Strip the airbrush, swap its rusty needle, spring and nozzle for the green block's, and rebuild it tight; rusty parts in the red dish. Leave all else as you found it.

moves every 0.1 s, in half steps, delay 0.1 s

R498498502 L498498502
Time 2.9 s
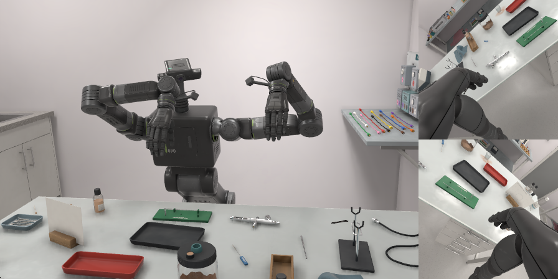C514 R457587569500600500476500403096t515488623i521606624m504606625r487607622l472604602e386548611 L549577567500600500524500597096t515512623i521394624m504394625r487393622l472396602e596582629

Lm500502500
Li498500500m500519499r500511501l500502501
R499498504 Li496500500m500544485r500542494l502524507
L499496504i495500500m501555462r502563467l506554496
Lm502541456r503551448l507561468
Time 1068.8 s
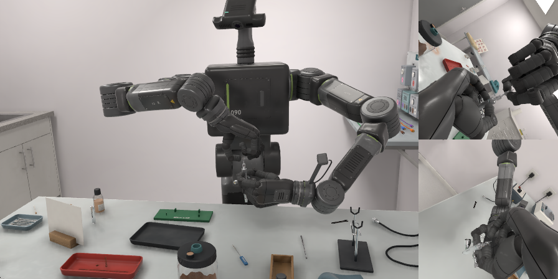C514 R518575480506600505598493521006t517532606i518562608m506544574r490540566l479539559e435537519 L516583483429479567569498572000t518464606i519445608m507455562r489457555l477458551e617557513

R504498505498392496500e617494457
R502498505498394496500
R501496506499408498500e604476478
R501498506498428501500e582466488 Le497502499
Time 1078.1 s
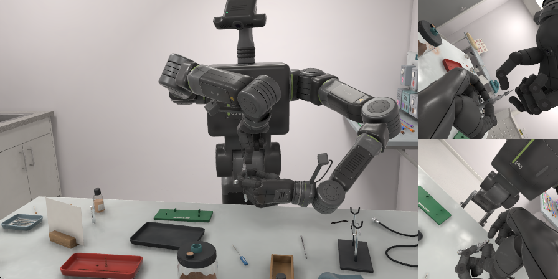C514 R519575481499600510492490599006t517532606i518562608m507544574r490540566l478539559e480519511 L516583483429479567569498572000t518464606i519445608m507455562r489457555l477458551e617557513

hold
hold
hold
hold
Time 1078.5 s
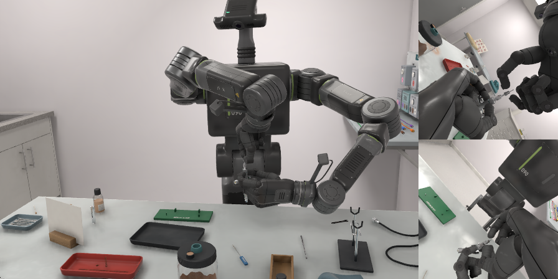C514 R519575481498599510486490598006t517532606i518562608m507544574r490540566l478539559e483517512 L516583483429479567569498572000t518464606i519445608m507455562r489457555l477458551e617557513

hold
R500500504
R498500505
hold
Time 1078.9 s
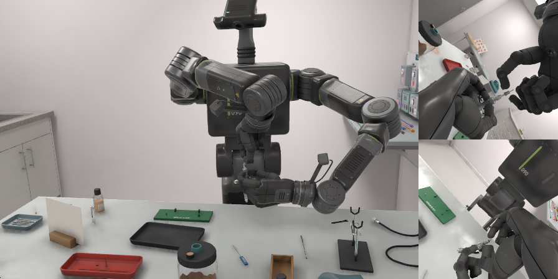C514 R519575481498599510486490598006t517532606i518562608m507544574r490540566l478539559e483517512 L516583483429479567569498572000t518464606i519445608m507455562r489457555l477458551e617557513

hold
hold
R497498503498502501500t500505500i501495500
R497498503498504501500
R497496503498506501500i500495500
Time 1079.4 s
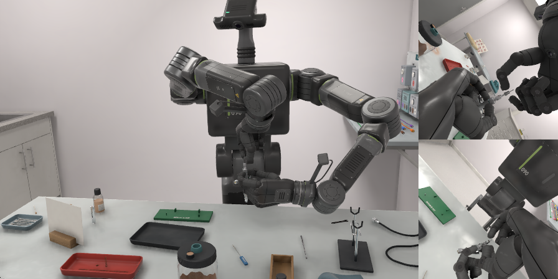C514 R519575481498600510486490599004t517533606i518561608m507544574r490540566l478539559e482517512 L516583483429479567569498572000t518464606i519445608m507455562r489457555l477458551e617557513

R499496503500510500500i500495500e489512496
R499498503500522500500i500495500e477518493
R498500501500534500500t500501500i501495499
R496498502499552503500t500498500i500499499e447520493
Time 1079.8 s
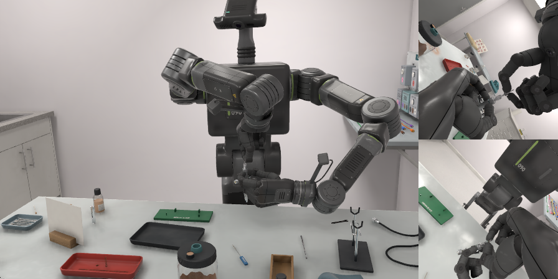C514 R519575482498600509495491599000t517537606i519555608m507544574r490540566l478539559e479518511 L516583483429479567569498572000t518464606i519445608m507455562r489457555l477458551e617557513

R498498501499564503500t501501498i501498498m500500499r500501499l501500499e427526497
R496500502499572503500t501504497i501496497m500500497r500500497l501500497e414534499
R498498501499574503500e414532503
R498496501498574501500m500500497r500500497e414528508
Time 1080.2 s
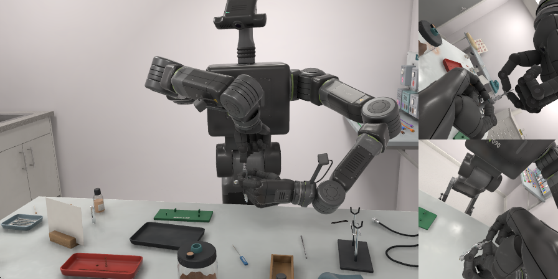C514 R519575481500600509537492593000t518537605i519553607m507544573r490540565l479540558e465522511 L516583483429479567569498572000t518464606i519445608m507455562r489457555l477458551e617557513

R498496501498572501500t501505498i501495498m500500497r500500497l500500498
R496498502498574501500m500500497l500500498
R498498501499574503500m500500497r500500497l501501498
R498498501499572503500m500500497r500500497l501501498
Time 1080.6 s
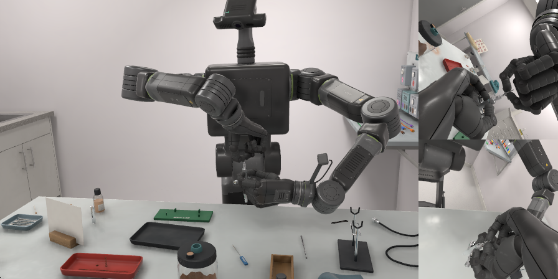C514 R519575481503600507578494562000t518537606i520553608m507544569r491540561l479540555e448525514 L516583483429479567569498572000t518464606i519445608m507455562r489457555l477458551e617557513

R498498501499572503500
R498498501498572501500m500500497r499501498l500500498e446464537
R498498501498572501500
R496498502499572503500
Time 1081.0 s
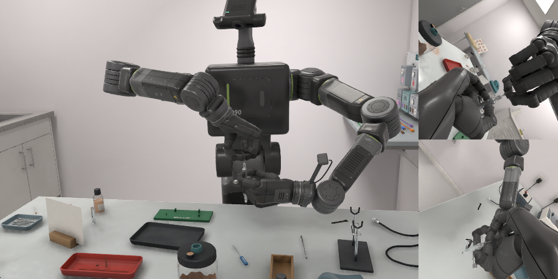C514 R519575480504600504599496514000t518537606i520553608m507544566r491540558l479541553e435521521 L516583483429479567569498572000t518464606i519445608m507455562r489457555l477458551e617557513

R499498503499572503500m500501498r500501499l500501499e487434534
R499498503499572503500
R501498502499572503500e541386539
R502498504499574503500r500501499
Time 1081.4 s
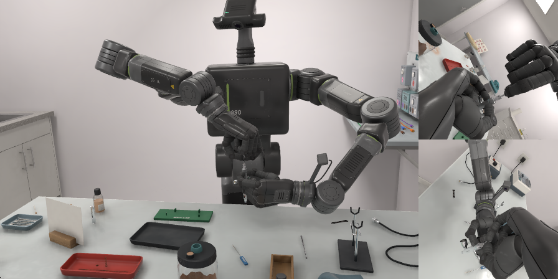C514 R518575480503600502593498463000t518537606i520553608m507545563r490541557l479541551e432507528 L516583483429479567569498572000t518464606i519445608m507455562r489457555l477458551e617557513

R502498504499572503500
R499496503498560501500e618392544
R499498503499546503500e577444525
R499500503499538503500e542476512
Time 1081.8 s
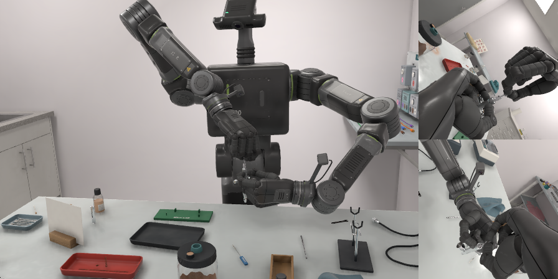C514 R518575480502600499565498424000t518537606i520553608m507545563r490542556l478541551e452480538 L516583483429478567569498572000t518464606i519445608m507455562r489457555l477458551e617557513

R496500500499540503500e526492504
R496498502498552501500e508506492
R499498503498564501500e499518478
R500498504498572501500e503526468
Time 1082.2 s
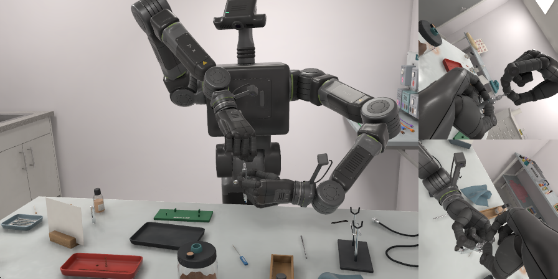C514 R517575480500600499539499408000t518537606i520553608m507545563r490542556l478541551e458478539 L516583483429479567569498572000t518464606i519445608m507455562r489457555l477458551e617557513

R500498504499574503500e514530463
R500498504499574503500e523536457
R500498504499572503500e525542454
R500498504499562503500e521544458
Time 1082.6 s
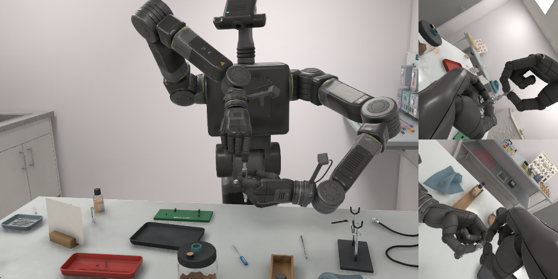C514 R517575480498600498489498401000t518537606i520553608m507545563r490542556l478541551e460484532 L516583483429479567569498572000t518464606i519445608m507455562r489457555l477458551e617557513

R500500504499546503500e517542464
R500500504501526502500
R499498503500510500500
hold
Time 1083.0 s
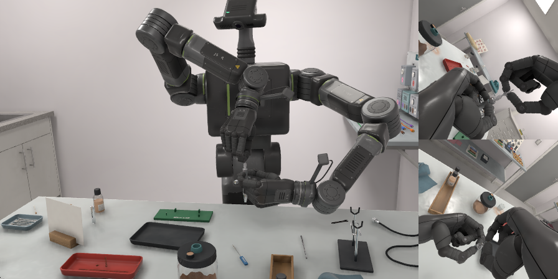C514 R517575481496600498456497410000t518537606i520553608m507545563r490542556l478541551e463491525 L516583483429479567569498572000t518464606i519445608m507455562r489457555l477458551e617557513

hold
hold
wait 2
R498498501
hold
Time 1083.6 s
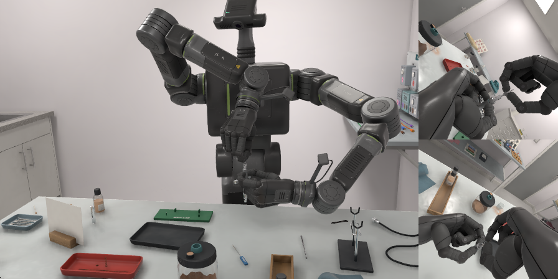C514 R517575481496600498455497411000t518537606i520553608m507545563r490542556l478541551e463491525 L516583483429478567569498572000t518464606i519445608m507455562r489457555l477458551e617557513

R498498501
hold
hold
R500498500503498501500t501503499i500498499e495512493
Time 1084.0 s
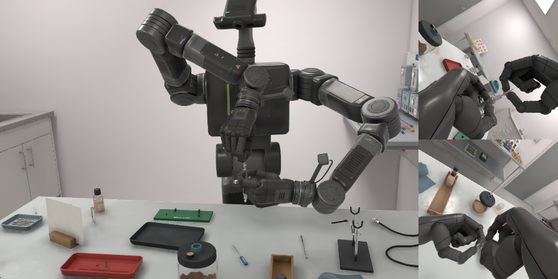C514 R517575480496600498455497411000t518537606i520553608m507545563r490542556l478541551e463491525 L516583483429478567569498572000t518464606i519445608m507455562r489457555l477458551e617557513

R500498500503494501500t500501500i500499500e486518489
R498498501503482501500t500499500i500501500e471524489
R498498501500466500500t500498500i500502500
R498500501501444497500t500497500i500503500
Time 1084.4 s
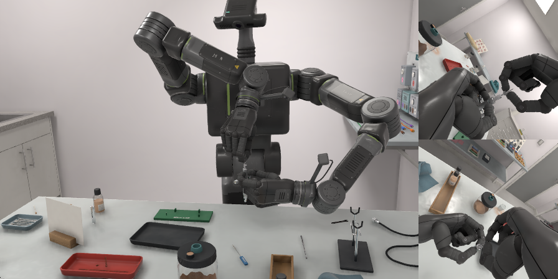C514 R517575480495600499461498408000t517536606i520553608m507545563r490542556l478541551e460494524 L516583483429478567569498572000t518464606i519445608m507455562r489457555l477458551e617557513

R498498501502424495500t500497500i500503500
R498498501502408495500t500494500i499507500m500499504r500499502l500499502e403530519
R498498501502400495500m500498507r500498506l500499503
R500498500502406495500t500498501m500498507r500499506
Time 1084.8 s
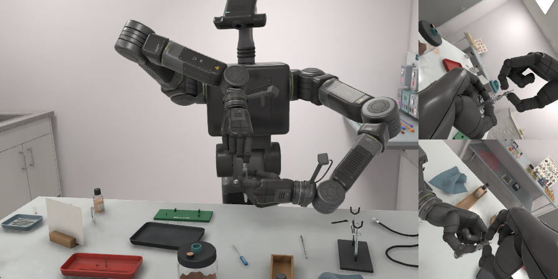C514 R518575480498600499519500402006t517531606i519559608m507544565r490541557l478541552e440500527 L516583483429479567569498572000t518464606i519445608m507455562r489457555l477458551e617557513

R502498499502418495500t500502501i499502500m500500506l501499505e442540512
R503498501502424495500t500503500m500501505r500500502
R505498502500426496500r500500502l500499504
R504496500500428496500r500500502e469582485
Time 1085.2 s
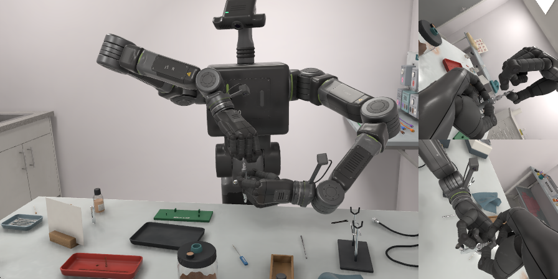C514 R518575480501600501566500425007t517531607i518562608m507543572r490541563l479540557e431507529 L516583483429479567569498572000t518464606i519445608m507455562r489457555l477458551e617557513

R503498501500426496500r500500502e482610473
R501500502503418497500r500500502l500500501e495626469
R501500502501410497500e525612463
R502500504502402495500
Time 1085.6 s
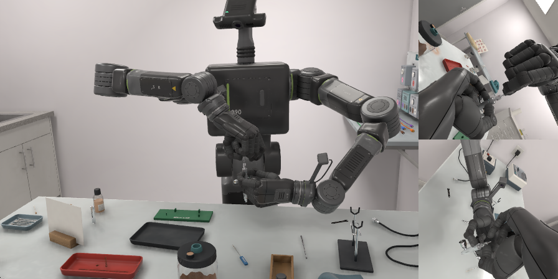C514 R519575480503600503595498468006t517532606i518562608m507544574r490540565l478539559e428526524 L516583483429479567569498572000t518464606i519445608m507455562r489457555l477458551e617557513

R504498505502396495500
R505498507502394495500e593518452
R505498507500392496500e605502456
R502498505500392496500e616488460
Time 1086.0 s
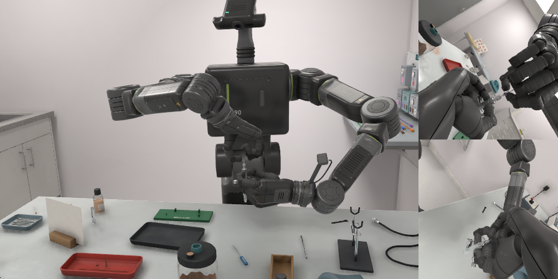C514 R519575480503600508592494539006t517532606i518562608m507544574r490540566l478539559e441538515 L516583483429479567569498572000t518464606i519445608m507455562r489457555l477458551e617557513

R502496505500392496500
R500498504501408497500e608488478
R500496504500430500500e581472490 Le498498501
R498498505500444500500e564440500
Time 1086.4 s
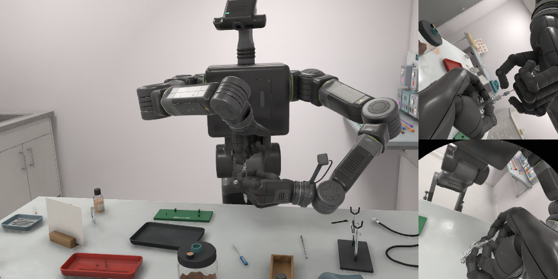C514 R519575481501599511542490590006t517532606i518562608m507544574r490540566l478539559e463537509 L516583483429479567569498572000t518464606i519445608m507455562r489457555l477458551e617557513

R498498505500446500500e567422508
R497496503499446498500e578414514
R497498503499446498500e585424519
R496496502499462498500e567448518
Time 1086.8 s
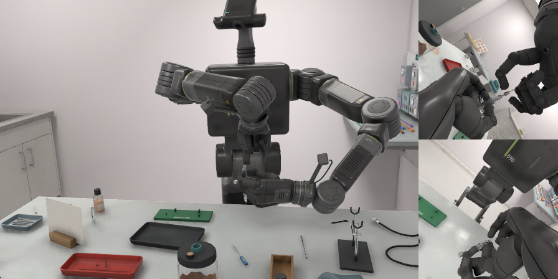C514 R519575481498599511503489599006t517532606i518562608m507544574r490540566l478539559e477523510 L516583483429479567569498572000t518464606i519445608m507455562r489457555l477458551e617557513

R496498502500482500500
hold
R495500502
hold
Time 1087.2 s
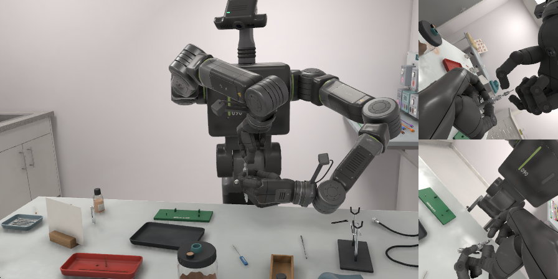C514 R519575481497599510486489598006t517532606i518562608m507544574r490540566l478539559e485516513 L517583483429478567569498572000t518464606i519445608m507455562r489457555l477458551e617557513

hold
hold
R498498505
R498498505
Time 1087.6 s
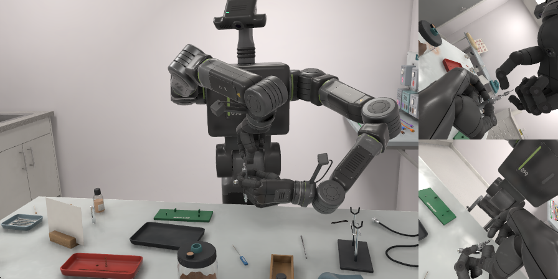C514 R519575481497599510486489598006t517532606i518562608m507544574r490540566l478539560e485516513 L516583483429479567569498572000t518464606i519445608m507455562r489457555l477458551e617557513

hold
hold
R495498504498502495500t500503500i500496499
R495498504496504491500t500504500i500495500
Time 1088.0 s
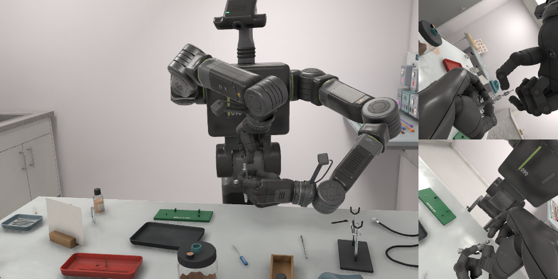C514 R519575481497599510486489598006t517532606i518562608m507544574r490540566l478539560e485515513 L516583483429479567569498572000t518464606i519445608m507455562r489457555l477458551e617557513

R495496504497508493500t500504500i500495500e472500497
R497496503498510496500i500495500
R499498503500522500500i501495500e478512494
R499498503501534502500t500501500i501495500e464518494
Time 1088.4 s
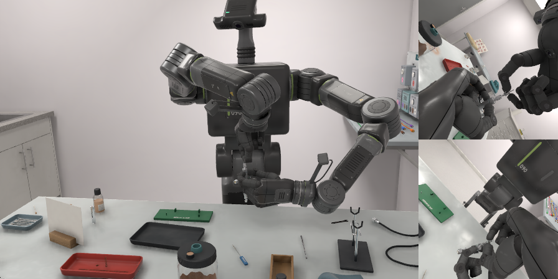C514 R519575482502600508492492599000t517536606i519556608m507544574r490540566l478539559e480515513 L516583483429479567569498572000t518464606i519445608m507455562r489457555l477458551e617557513

R498498501501552502500t500502500i500496500e441522495
R498498501500564500500t500500499i500499499e424524496
R496500502500572500500t501502498i501497497m500500498r500500498l501500498e414526499
R496498502501572502500t501503498m500500497r500500497e412532504
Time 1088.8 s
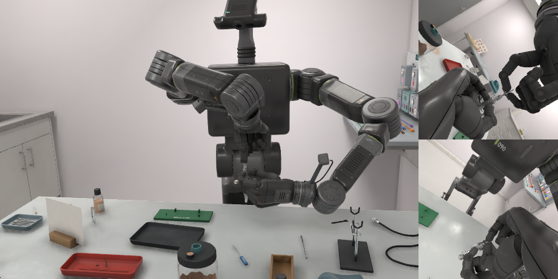C514 R519575481503600508530492595000t517536606i519553608m507544574r490540566l478539559e469518511 L516583483429479567569498572000t518464606i519445608m507455562r489457555l477458551e617557513

R498498501501574502500t501505498i501496498l501500497e412536508
R498498501502574499500m500500497r500500497e411536515
R498498501502572499500m500500497r500500497l501500498e416532522
R497498499501572502500m500500497l500500498
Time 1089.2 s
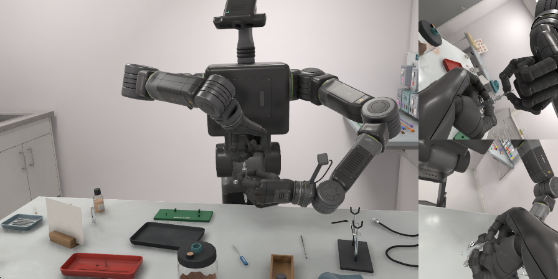C514 R519575481506600506574491567000t518537606i520553608m507544570r490540562l479539556e450525513 L516583483429479567569498572000t518464606i519445608m507455562r489457555l477458551e617557513

R498498501501572502500m500500497r500500497l500500498
R498498501501574502500
R498498501501574502500i500495498m500500497r500500497l500501498
R498498501500572500500e455460537
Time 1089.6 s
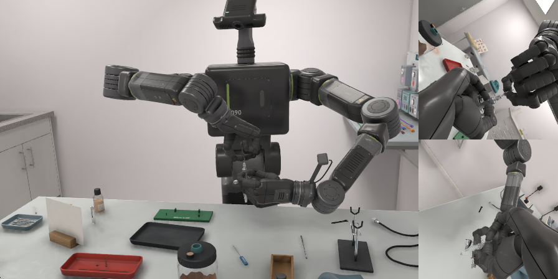C514 R519575480507600503598493520000t518537606i520553608m507544567r491540559l479539554e435525520 L516583483429479567569498572000t518464606i519445608m507455562r489457555l477458551e617557513

R499498503500572500500m500500497r499501498l500501498
R499498503503574501500
R499498503503574501500e506414533
R499498503501572502500m500501499r500501499l500501499
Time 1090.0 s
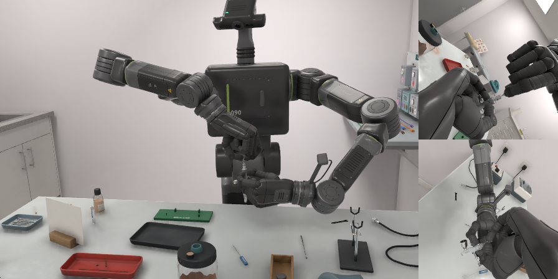C514 R518575480507600501595494469000t518537606i519553608m507544564r490541557l479541552e429514527 L516583483429479567569498572000t518464606i519445608m507455562r489457555l477458551e617557513

R501498502501566502500e564374535
R502500504500560500500
R499498503500554500500r500502499e622376542
R497498503503546501500e598420533
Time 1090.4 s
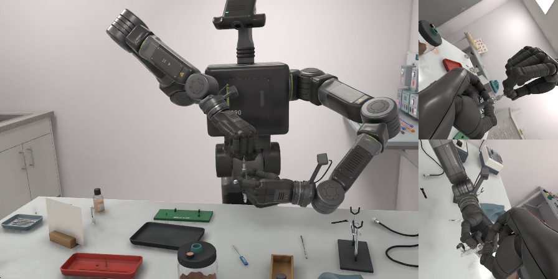C514 R518575480506600498572494431000t517537606i519553608m507545563r490542556l478541551e441489535 L516583483429479567569498572000t518464606i519445608m507455562r489457555l477458551e617557513

R499498503503538501500e550468513
R498500501500524500500
hold
hold
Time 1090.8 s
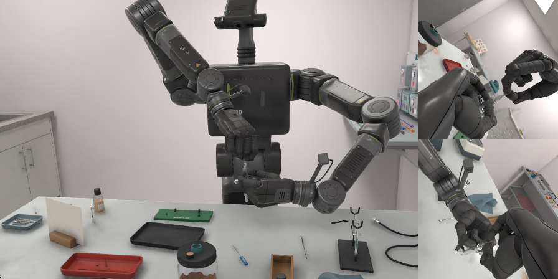C514 R518575480505600497555495417000t517537606i519553608m507545563r490543556l478542551e453479539 L516583483429479567569498572000t518464606i519445608m507455562r489457555l477458551e617557513

hold
hold
hold
hold
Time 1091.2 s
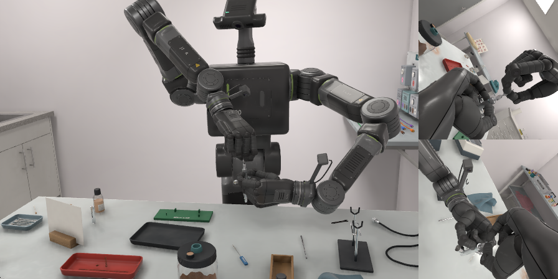C514 R518575480505600497555495416000t517537606i519553608m507545563r490543556l478542551e453479539 L516583483429479567569498572000t518464606i519445608m507455562r489457555l477458551e617557513

hold
hold
R501498502501500502500t501502499i501498499e501502497
R501498502501496502500t500499500i500499500e496506495
R501498502501486502500i500501500e473520488
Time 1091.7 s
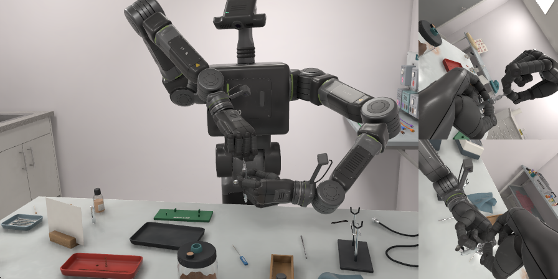C514 R518575480504600498555496417000t517537606i519553608m507545563r490543556l478542551e453479539 L516583483429479567569498572000t518464606i519445608m507455562r489457555l477458551e617557513

R501498502500474500500t500498500i499502500e443544479
R498498501499462498500t500498500i499503500e412580469
R498500501499454498500t500497501i499503500e401610463
R498498501499450498500t500495500i499508499m500499504r500498504l500500502e412622464
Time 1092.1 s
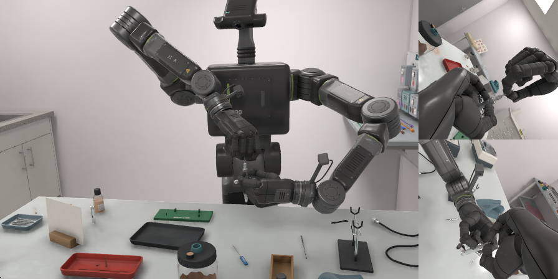C514 R518575480505600499571496430001t517534606i519555608m507545563r490543556l478542551e442488535 L516583483429479567569498572000t518464606i519445608m507455562r489457555l477458551e617557513

R499498503499452498500t500497500m500499506l500499503
R499498503499462498500t501499500m500500506r500498507l501497504
R502498504500478500500i500501500m499500506l501498505
Rm499500505l500500503
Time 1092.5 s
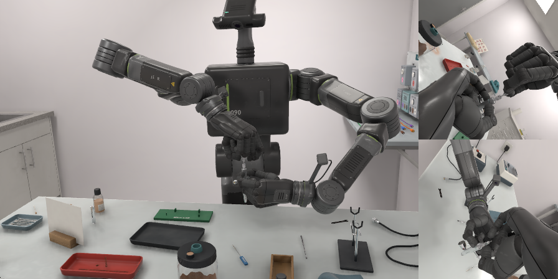C514 R518575480506600501588495454007t517531607i518563607m507544569r490541561l479539555e429508529 L516583483429479567569498572000t518464606i519445608m507455562r489457555l477458551e617557513

Rm500499504r500500502l500500503
Rm500500502r500500502
R501498502r500500502 Lt503481489i505521483
Rm500500501l500500501
R501498502497502499500t500505499i501495500r500500501
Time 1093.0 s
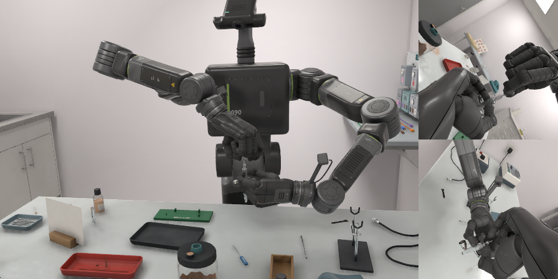C514 R518575480506600501589495455007t518531607i518562608m506544573r490541565l478539559e429510529 L516583483429479567569498572000t518464606i519445608m507455562r489457555l477458551e617557513

R501498502497504497500
R499498503498506496500i500495500
R499498503499508498500t500502500i500495500
R499498503500514500500i500495500
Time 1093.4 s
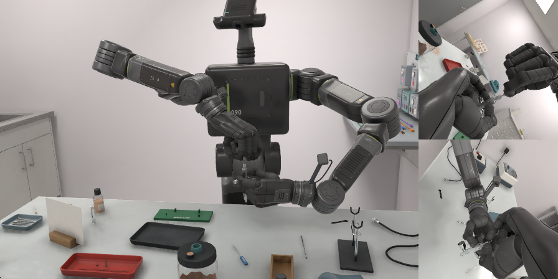C514 R518575480508600499588493452000t518536606i519557608m506543574r490541566l478539559e428509530 L516583483429479567569498572000t518464606i519445608m507455562r489457555l477458551e617557513

R502498504500526500500t500501500i501495500
R499498503501536502500t500498500i500499500e517462510
R500498504501544502500t500500499i500498498m500500499r500500499l501500500e515476504
R500498504501550502500t501504498i501497497m500500497r500500497l501501498e515482500
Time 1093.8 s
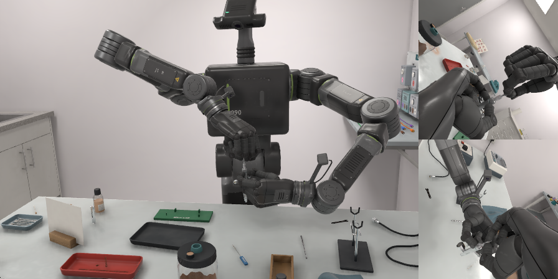C514 R518575480506600498576494436000t518535606i519554608m506543574r490541566l478539559e431503531 L516583483429479567569498572000t518464606i519445608m507455562r489457555l477458551e617557513

R499498503501552502500t501505498i501496497
R499498503501552502500t501505498i501495498m500500497r500500497l501500497
R501498502500552500500m500500497r500500497l500500498
R501496502500550500500m500500497l500500498
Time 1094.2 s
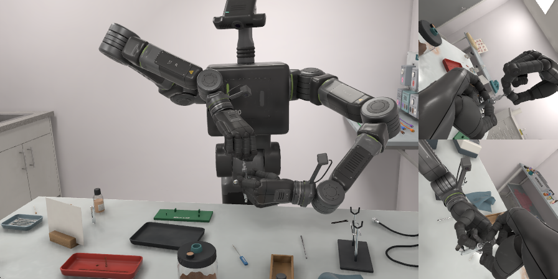C514 R517575480504600497548495413000t518536606i519553607m506543571r490541562l479540557e435499531 L516583483429479567569498572000t518464606i519445608m507455562r489457555l477458551e617557513

R499498503501550502500t501505498m500500497r500500497l500500498e540480491
R500498504503550501500i501495497m500500497l500501498
R500498504503550501500m500500497r500501497l500501498
R500498504501550502500
